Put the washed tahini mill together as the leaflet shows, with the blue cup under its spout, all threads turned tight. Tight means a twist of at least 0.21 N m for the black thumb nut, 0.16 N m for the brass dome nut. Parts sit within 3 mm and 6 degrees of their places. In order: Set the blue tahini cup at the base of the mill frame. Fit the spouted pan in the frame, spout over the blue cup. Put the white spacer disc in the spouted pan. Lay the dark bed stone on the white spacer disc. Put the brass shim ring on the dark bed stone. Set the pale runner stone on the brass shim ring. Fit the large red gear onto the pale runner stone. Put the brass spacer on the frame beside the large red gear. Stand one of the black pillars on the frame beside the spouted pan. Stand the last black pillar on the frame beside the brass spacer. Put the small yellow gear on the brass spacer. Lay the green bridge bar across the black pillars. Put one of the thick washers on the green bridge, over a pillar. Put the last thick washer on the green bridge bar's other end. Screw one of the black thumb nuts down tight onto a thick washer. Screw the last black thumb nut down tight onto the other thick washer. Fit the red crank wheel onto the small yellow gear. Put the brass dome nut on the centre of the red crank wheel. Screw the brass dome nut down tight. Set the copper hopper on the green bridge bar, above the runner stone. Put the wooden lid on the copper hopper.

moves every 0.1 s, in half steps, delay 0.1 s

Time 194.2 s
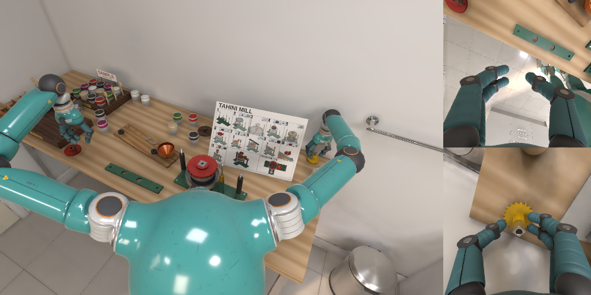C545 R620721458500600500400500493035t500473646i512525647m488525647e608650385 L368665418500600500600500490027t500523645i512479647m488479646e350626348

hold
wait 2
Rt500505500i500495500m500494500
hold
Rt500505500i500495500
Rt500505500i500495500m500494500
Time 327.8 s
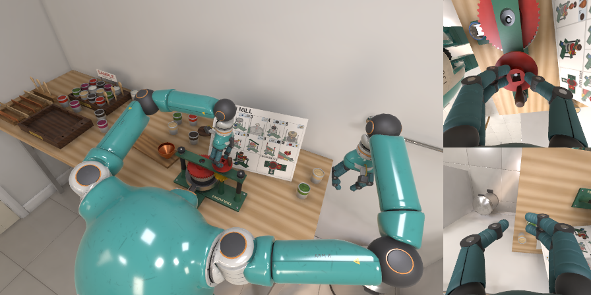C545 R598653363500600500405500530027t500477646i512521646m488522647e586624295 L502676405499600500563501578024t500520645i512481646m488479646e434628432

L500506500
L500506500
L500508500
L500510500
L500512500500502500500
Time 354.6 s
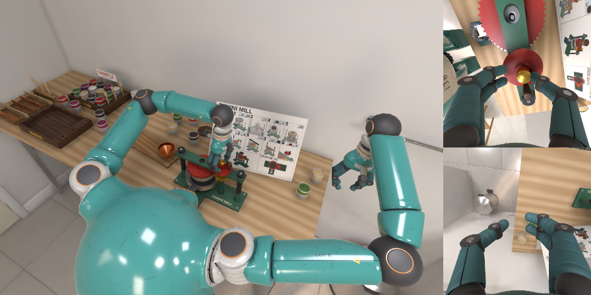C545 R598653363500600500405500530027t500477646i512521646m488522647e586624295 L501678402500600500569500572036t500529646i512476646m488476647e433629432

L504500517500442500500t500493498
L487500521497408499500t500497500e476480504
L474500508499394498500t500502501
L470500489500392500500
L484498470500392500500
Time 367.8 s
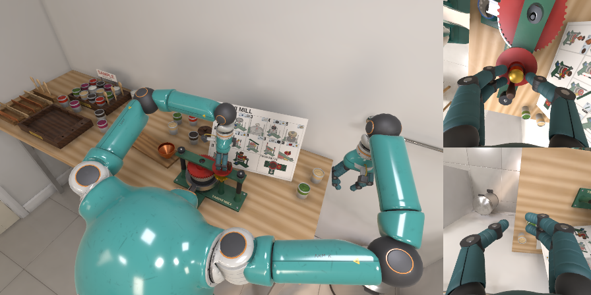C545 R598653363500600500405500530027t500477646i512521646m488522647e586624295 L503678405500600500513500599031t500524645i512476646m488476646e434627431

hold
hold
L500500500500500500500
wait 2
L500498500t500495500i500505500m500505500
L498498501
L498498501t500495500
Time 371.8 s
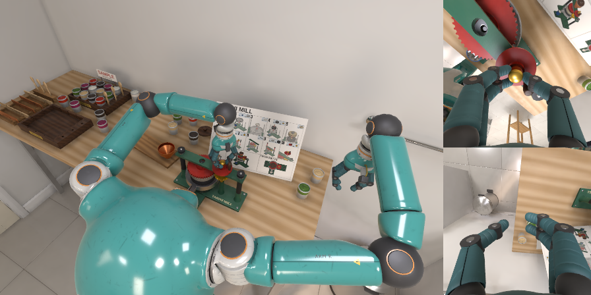C545 R598653363500600500405500530027t500477646i512521646m488522647e587624295 L503678404500600499595500530013t500515645i512482646m488488645e435631432

Li500522491m500511496
hold
hold
L495498511503500501500
hold
hold
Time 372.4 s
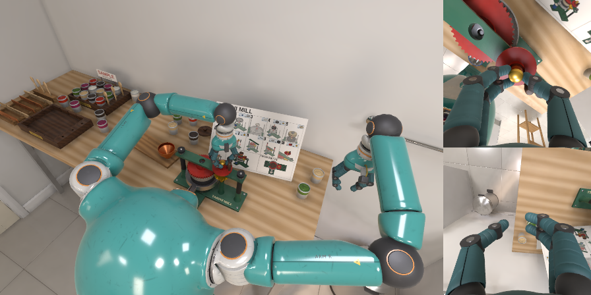C545 R598653363500600500405500530027t500477646i512521646m488522647e586624295 L503678404500600500597500523013t500515645i512482646m488489645e435632432

Lt500488495i500512496m500505498
Lt500501500i500501500m500501500
Lt500501500i500499500m500499500
L497500509t500502500i500497500m500497500
Lt500502500i500496500m500497500
Lt500506500i500493500m500491500
Lt500507500i500495500m500490500
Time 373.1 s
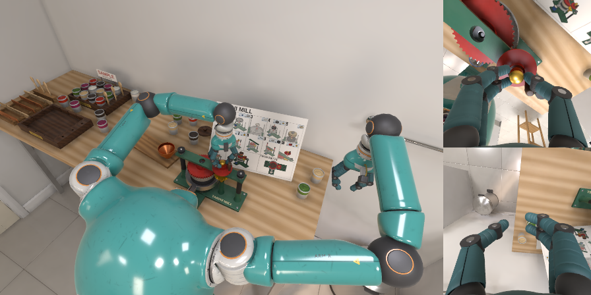C545 R598653363500600500405500530027t500477646i512521646m488522647e586624295 L503678404500600500597500523021t500520645i512480647m488484646e435632433

Lm500490500
Lm500495500
Lt500501500m500499500
L500492500
L500480500
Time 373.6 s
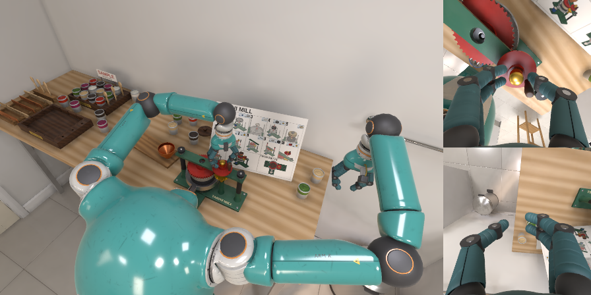C545 R598653363500600500405500530027t500477646i512521646m488522647e587624295 L503678405500600500597500523035t500526645i512475647m488474646e434632433

L500472500
L500470500
L500476500
L500488500
hold
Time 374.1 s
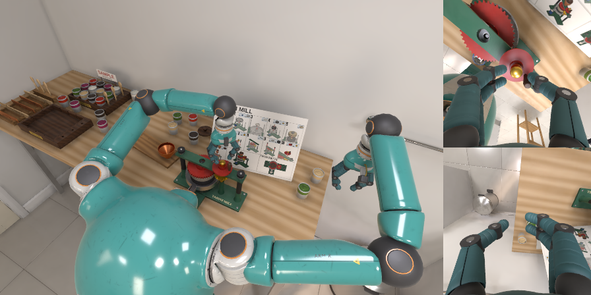C545 R598653363500600500405500530027t500477646i512521646m488522647e586624295 L503671405500600500597500523035t500526645i512475647m488474646e435628432

hold
L490498507t500504500i500495500m500496500e484486501
L478498517t500513500i500487500m500487500e467476505
L458498531500498500500t500521500i500479500m500479500e449484513
L443502544t500526500i500474500m500474500e436502520
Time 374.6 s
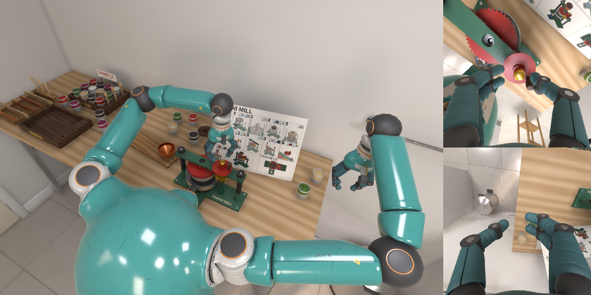C545 R598653363500600500405500530027t500477646i512521646m488522647e586624295 L499671408500600500597500523049t500534646i512468647m488468647e431625432

L431504555500498500500t500521500i500478500m500478500e421508520
L422508560500496500500
L417512564500496500500
L414514566500496500500
L415518567500496500500
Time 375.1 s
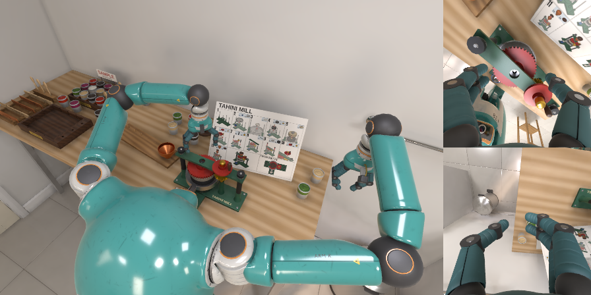C545 R598653363500600500405500530027t500477646i512521646m488522647e586624295 L479673423501600500596499526098t500558646i512443647m488443647e409628437

L417522566
L421530561499496503500
L424540559
L427550557501496502500
L429558556
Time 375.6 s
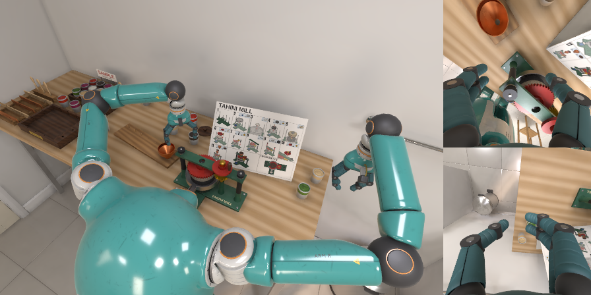C545 R598653363500600500405500530027t500477646i512521646m488522647e586624295 L457681440500600499596500529098t500558646i512443647m488443647e385633436

L432562553500498500500
L437564550500496500500e446516481
L443558544e457516483
L451550538e464522486
L466536528502498499500
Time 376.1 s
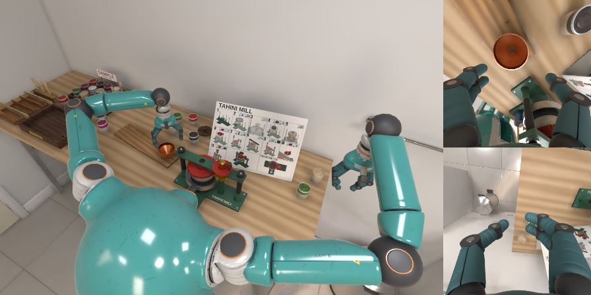C545 R598653363500600500405500530027t500477646i512521646m488522647e586624295 L440698453500600499595500532098t500558646i512443647m488443647e370639431

L478524517
L488510508
hold
L500500500
hold
hold
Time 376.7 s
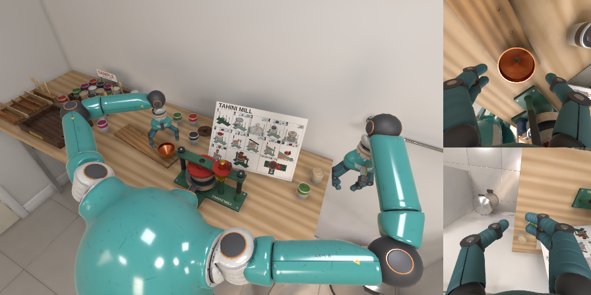C545 R598653363500600500405500530027t500477646i512521646m488522647e586624295 L435702457501600500594500533098t500558646i512443647m488443647e366642429

L500510500
L502520499
L502536499
L500544500
L500542500
L500534500500500500500
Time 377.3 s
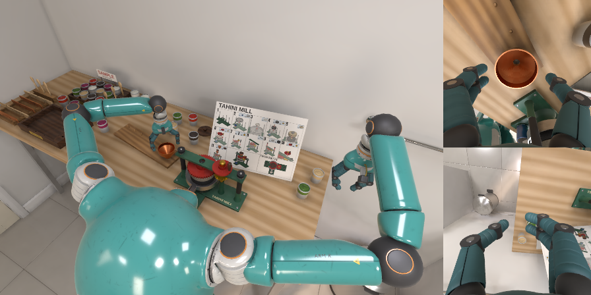C545 R598653363500600500405500530027t500477646i512521646m488522647e586624295 L435709457500600500594500533098t500558646i512443647m488443647e366645430

L500524500
L500512500
L500504500
hold
L500500500
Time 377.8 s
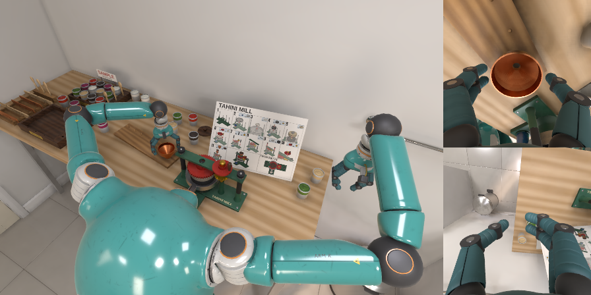C545 R598653363500600500405500530027t500477646i512521646m488522647e586624295 L436715457500600500594500533098t500558646i512443647m488443647e366647430

hold
Lt500495500i500503500m500504500
Lt500494500i500504500m500505500
hold
Li500504500m500505500
Li500504500m500505500
Lt500499500i500504500m500505500
Lt500498500i500504500m500505500
Lt500497500i500504500m500505500
Lt500497500i500504500m500505500
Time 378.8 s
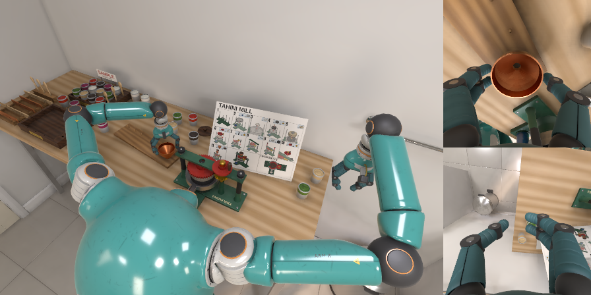C545 R598653363500600500405500530027t500477646i512521646m488522647e586624295 L436715457500600500594500533083t500551646i512451647m488452647e366647430

Lt500497500i500505500m500501500
Lt500501500i500505500m500499500
Li500500499
Lt500496500i500502500m500504500
Lt500491500i500506500m500508500
Lt500487500i500509500m500510500
hold
Lt500488499i500510499m500511499
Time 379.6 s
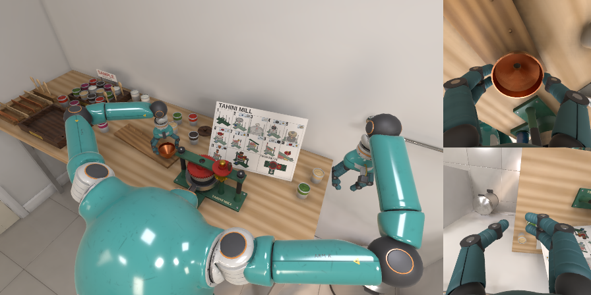C545 R598653363500600500405500530027t500477646i512521646m488522647e586624295 L436715457500600500594500533077t500549646i512455646m488454647e366647430

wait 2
L500496500i500509500m500510500
L500490500
L502482499
L503474498
L510458493
L515444487
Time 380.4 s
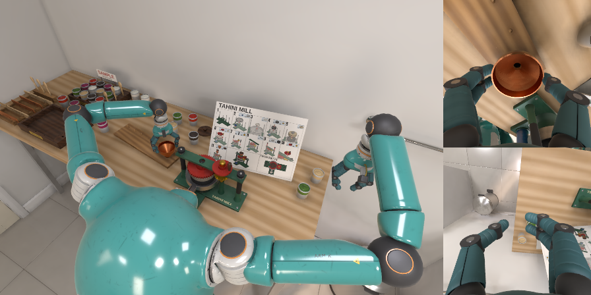C545 R598653363500600500405500530027t500477646i512521646m488522647e586624295 L436711457500600500594500533077t500549645i512455647m488455647e366646430

L526428475
L533416467
L540408463
L543406461e538460510
L545404460
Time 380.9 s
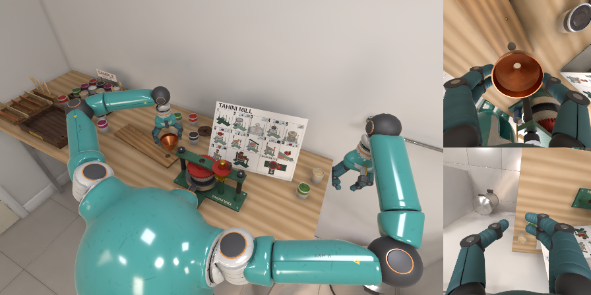C545 R598653363500600500405500530027t500477646i512521646m488522647e586624295 L443691450500600500594500533077t500549645i512455647m488455647e371639432

L545404460
L549414455498502501500
L554422451e557450505
L561444444499502498500e559448501
L571466437e565464504
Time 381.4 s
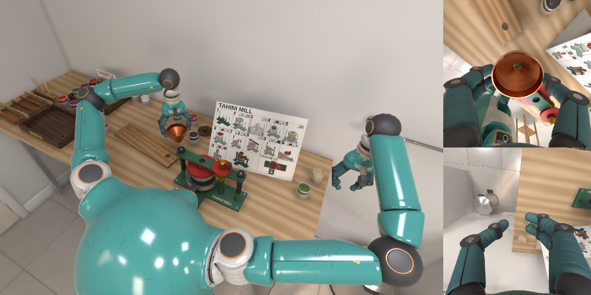C545 R598653363500600500405500530027t500477646i512521646m488522647e586624295 L456667438499600500595501532077t500549645i512455647m488455647e384627434

L576494431
L576514431
L569530438
L555532450499502498500
L537526465
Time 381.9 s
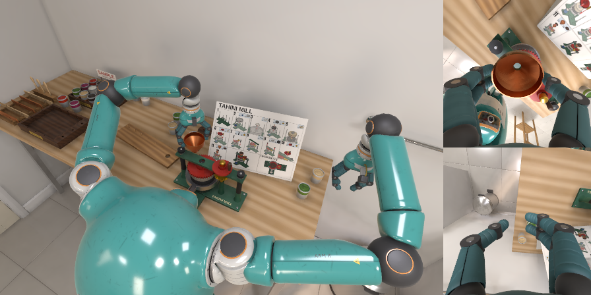C545 R598653363500600500405500530027t500477646i512521646m488522647e587624295 L476666420500600500595500532077t500549645i512455647m488455647e404623435

L520516479
L509508492500500500500
hold
hold
hold
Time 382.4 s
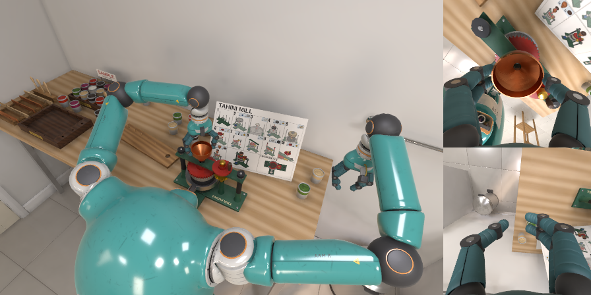C545 R598653363500600500405500530027t500477646i512521646m488522647e587624295 L482670415500600500595500531077t500549645i512455647m488455647e411624436

hold
L500502500
L502504499
L502504499
L500502500502500499500
L500502500
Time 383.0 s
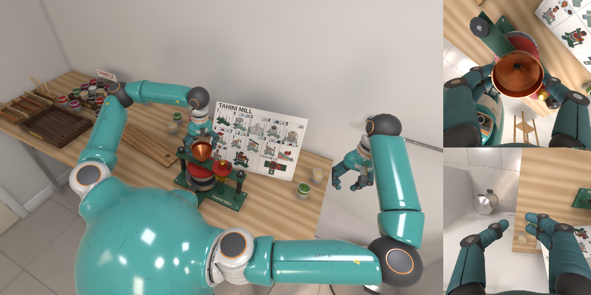C545 R598653363500600500405500530027t500477646i512521646m488522647e587624295 L482671415500600500595500531077t500549645i512455647m488455647e411624436

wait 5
L500500500
hold
L499502498
hold
hold
hold
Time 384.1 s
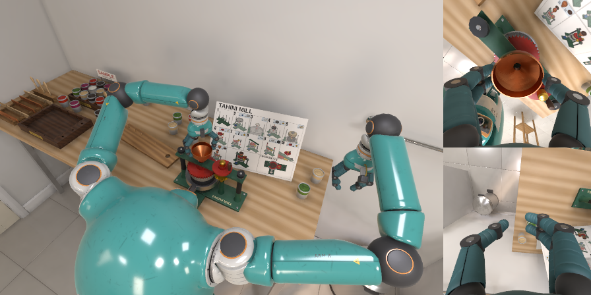C545 R598653363500600500405500530027t500477646i512521646m488522647e587624295 L482672415501600500595499531077t500549645i512455647m488455647e410624436

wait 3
L500500500
L500502500
L500506500
L500508500
L500506500
L500506500
L500508500
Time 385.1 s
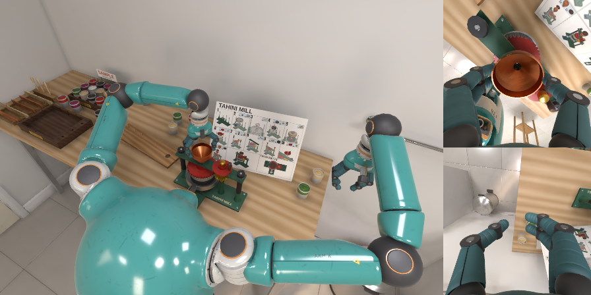C545 R598653363500600500405500530027t500477646i512521646m488522647e587624295 L482673415501600500595499531077t500549645i512455647m488455647e410625436

L500508500
hold
hold
L500500500
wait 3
Lt500494500i500505500m500505500
Lt500501500i500500501m500500501
Lt500502500i500498500m500498500
Lt500503500i500497500m500497500
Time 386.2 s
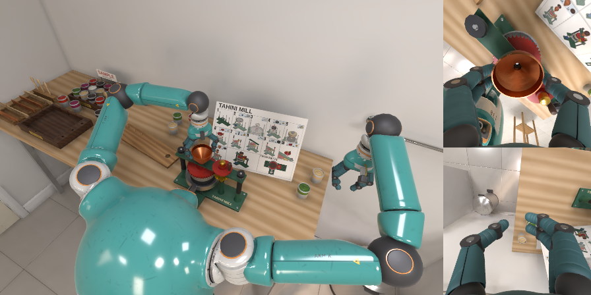C545 R598653363500600500405500530027t500477646i512521646m488522647e587624295 L482675415501600500595499531079t500550645i512454647m488453647e410626436

Lt500503500i500496500m500496500
Lt500504500i500494500m500495500
Lt500502500
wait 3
L500494500
L500482500
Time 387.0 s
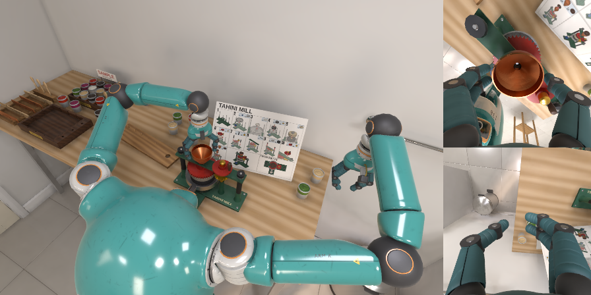C545 R598653363500600500405500530027t500477646i512521646m488522647e587624295 L482674415501600500595499531089t500554645i512448647m488448647e410626436

L500466500
L500450500
L500448500
L500458500
L500474500
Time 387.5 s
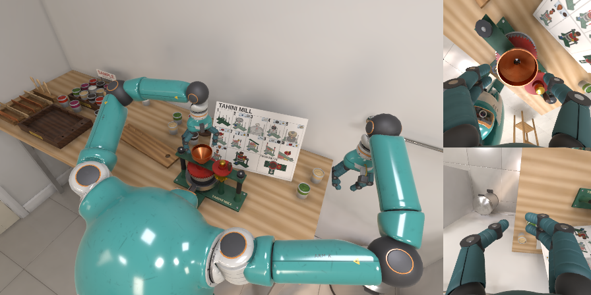C545 R598653363500600500405500530027t500477646i512521646m488522647e586624295 L482665415501600500595499531089t500554645i512448647m488448647e411621435

hold
hold
hold
B501500496
B502500484
L502500499 B504501467
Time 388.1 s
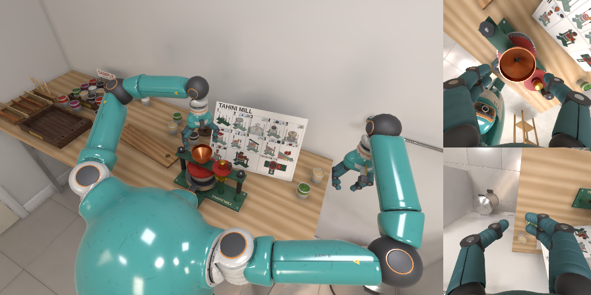C545 R598653362500600500405500531027t500477646i512521646m488522647e586624294 L482661415501600500595499530089t500554645i512448647m488448647e412620435

L502500499 B506502452
B508502441
B509502435
B509503434
B508503439
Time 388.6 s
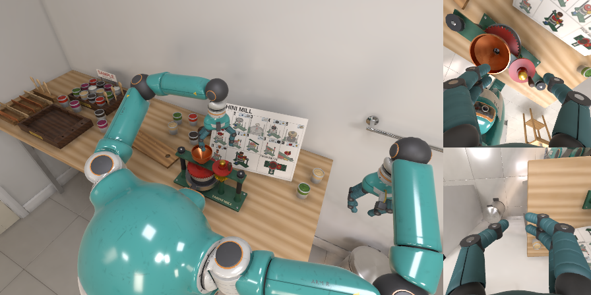C545 R604653339500600500412500548027t500477646i512521646m488522647e580624274 L499661411501600500599499513089t500554645i512448647m488448647e434620444

B506502449
B504501463
B502500480
hold
hold
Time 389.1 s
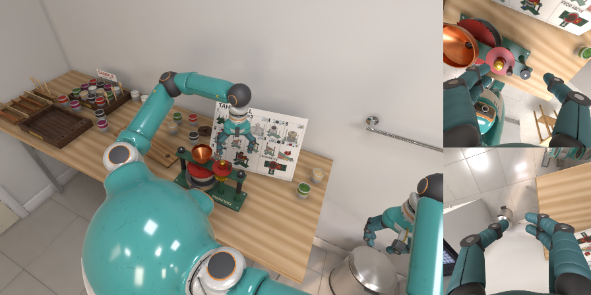C545 R605653316500600500421500562027t500477646i512521646m488522647e570624256 L514661406501600500600499496089t500554645i512448647m488448647e455620448

hold
hold
hold
L497496509t500493500i500503499m500503499
L492490524t500485500i500511499m500511499
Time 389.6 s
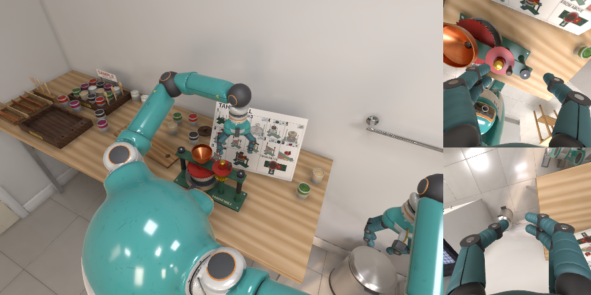C545 R605653317500600500421500562027t500477646i512521646m488522647e570624257 L514661406501600500600499496089t500554645i512448647m488448647e454620448

L484488552i500511500m500511500
L475488577t500492500i500513500m500512500e441488516
L468490602t500497500i500512500m500512500e426490519
L462490615t500498500i500512500m500512500e427504521
L461496624t500491500i500512500m500512500e434516521
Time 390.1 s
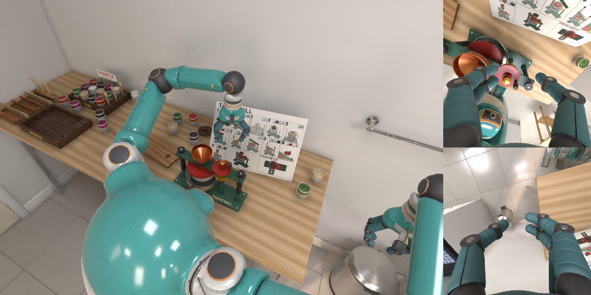C545 R605653317500600500421500562027t500477646i512521646m488522647e570624256 L509658422501600500600499496061t500540645i512462646m488462647e442619452

L461494624501502502500t500488500i500505500m500505500e442514515
L461494621t500489500i500505500m500505500e446498506
L461494621t500495499i500505499m500506499e452492501
L461492621t500497500i500502500m500503500
L462494622t500494498i500504499m500504499
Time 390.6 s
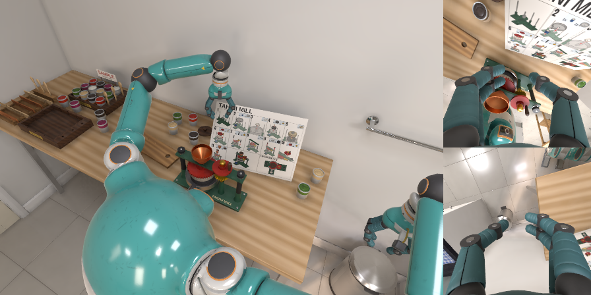C545 R605653316500600500421500562027t500477646i512521646m488522647e570624257 L498657455500600499600500495038t500528645i512473646m488473646e426620455

L462494622t500501500i500499500m500499500
L462500618t500501500
L465518609501502502500t500502501i500499501
L471540595
L480572574
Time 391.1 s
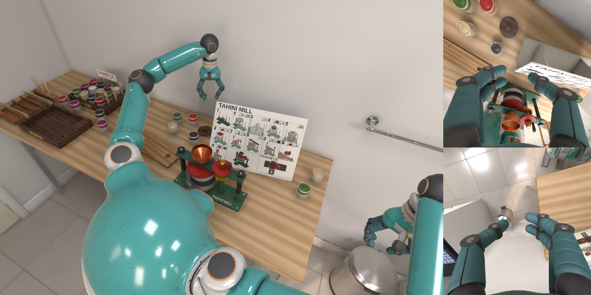C545 R605653316500600500421500562027t500477646i512521646m488522647e570624257 L488657488500600499600500495036t500527645i512474646m488475646e425623456

L485596556
L489614541
L491620530e484542508
L492624527
L492622527
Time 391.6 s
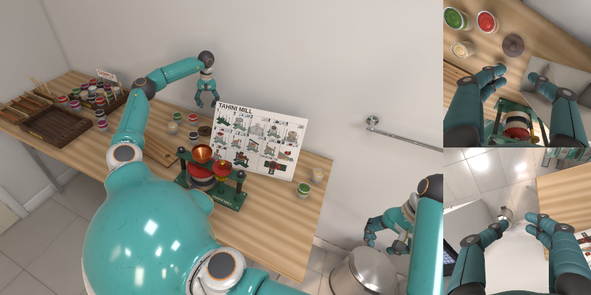C545 R605653317500600500421500562027t500477646i512521646m488522647e570624257 L483683502500600499600500494036t500527645i512474647m488474646e423634459

L494614523
L496592519
L496564512
L497538507
L499518503
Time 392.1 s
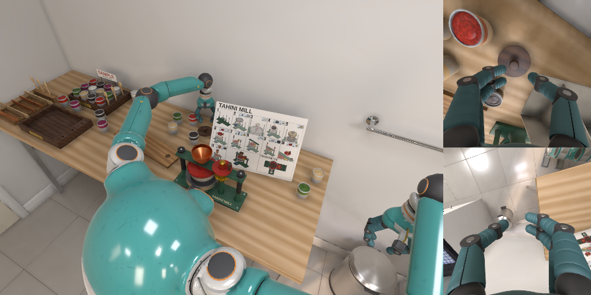C545 R605653317500600500421500562027t500477646i512521646m488522647e570624257 L482711508500600499600500494036t500527645i512474647m488474646e424645461

hold
hold
hold
hold
L499508498
L498518497
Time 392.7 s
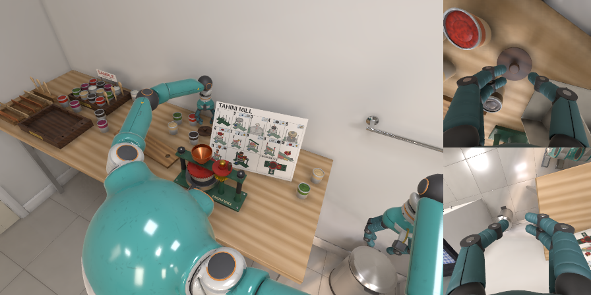C545 R605653316500600500421500562027t500477646i512521646m488522647e570624257 L481713508500600500600500494036t500527645i512474647m488474646e424647461

L497532495
L497542495
L498542497
L499534498
L500522500
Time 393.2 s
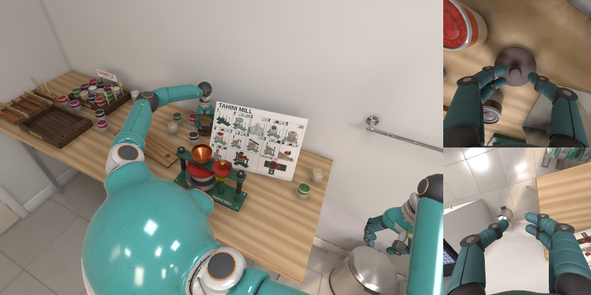C545 R605653317500600500421500562027t500477646i512521646m488522647e570624257 L481721507500600500600500494036t500527645i512474647m488474646e423650461

L499512498
hold
hold
hold
Lt500495500i500505500m500504501
hold
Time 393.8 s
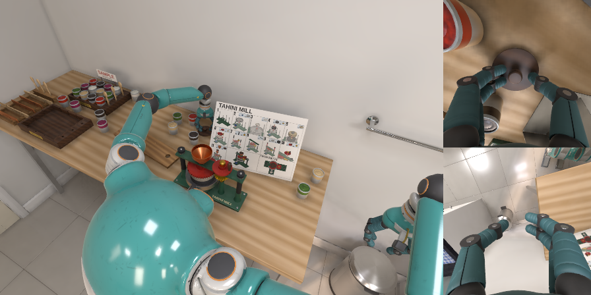C545 R605653317500600500421500562027t500477646i512521646m488522647e570624257 L481725507500600500600500494036t500527645i512474647m488474646e424652461

Li500505500m500504500
Lt500495500i500505500m500506500
Lt500495500i500505500m500506500
Li500505500
Lt500495500i500506500m500506500
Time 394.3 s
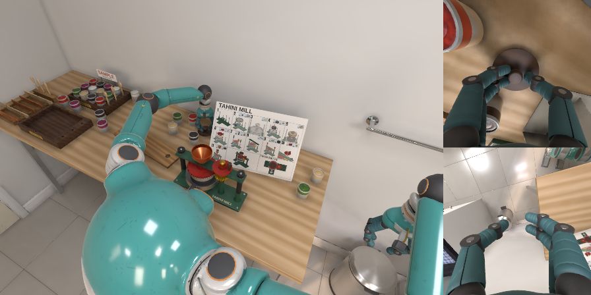C545 R605653317500600500421500562027t500477646i512521646m488522647e570624257 L481725507500600500600500494020t500519645i512482647m488482647e424652461

Lt500495500i500506500m500506500
Lt500501500i500500499m500506500
Lt500497499i500503499m500502499
Lt500493497i500506497m500505497
Lt500489496i500508497m500506497
Lt500491497i500507498m500505498
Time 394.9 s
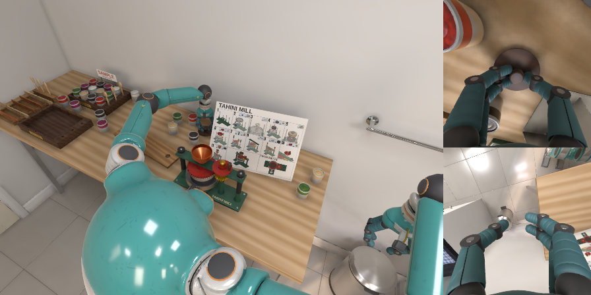C545 R605653317500600500421500562027t500477646i512521646m488522647e570624257 L481725507500600500600500494016t500518646i512484647m488485647e424652461

hold
hold
L500496500t500491497i500507498m500505498
L500492500
L500482500m500506498
L499472498i500508497
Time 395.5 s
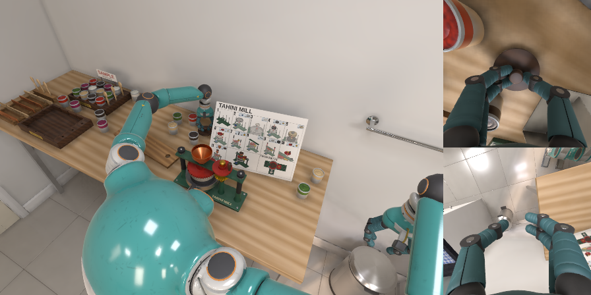C545 R605653317500600500421500562027t500477646i512521646m488522647e570624257 L481723507500600500600500494015t500517645i512484647m488486647e423651461

L500454493
L501436487
L501416480t500490496
L499402474500498500500i500509497
L499394470m500507497
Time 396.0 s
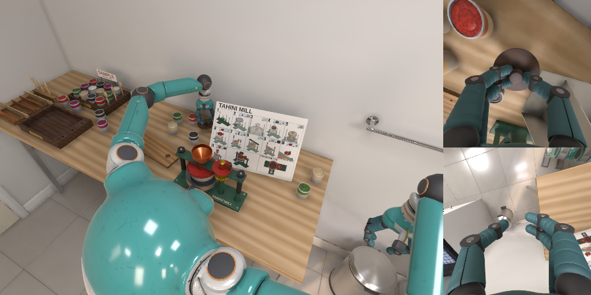C545 R605653317500600500421500562027t500477646i512521646m488522647e570624257 L481706504500600500600500494015t500517645i512484647m488486647e420644461

L499390467
L501390466t500489496
L500394461498498501500
L501402451
L501412441
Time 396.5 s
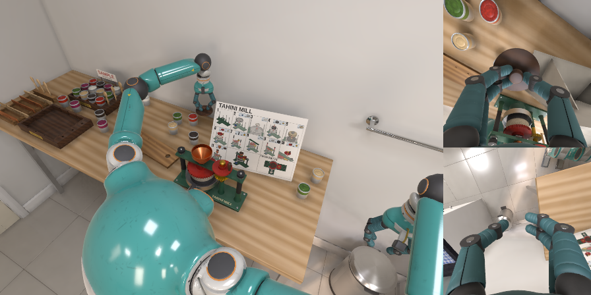C545 R605653317500600500421500562027t500477646i512521646m488522647e570624257 L481677494500600500600500496015t500517645i512484647m488486646e416633459

L501432424500498500500
L501454410500496500500
L502474400497496499500
L500490391497496499500
L503496387498496501500e483486492
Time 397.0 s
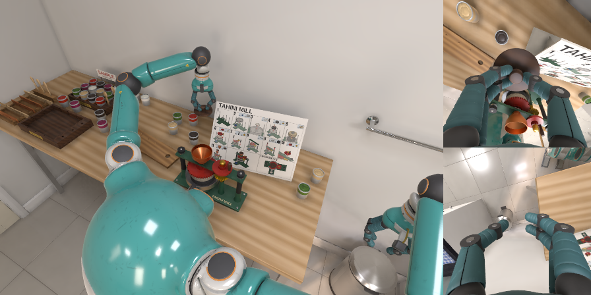C545 R605653316500600500421500562027t500477646i512521646m488522647e570624257 L481663471500600500600500498014t500516645i512484647m488486646e411626456

L502498385498496501500e493482493
L503498384497496499500e501484494
L503500384e511488498
L504496386497496499500e518484498
L503502387e526484499
